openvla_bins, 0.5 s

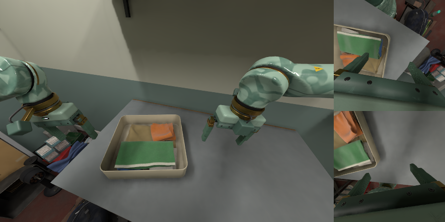R 184 93 370, -11 76 65, 99 12 3, 110. L -304 85 378, 12 76 64, -99 7 10, 110. Base. Head 0 40. Camera 559, 0 -77 -64

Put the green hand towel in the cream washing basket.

done
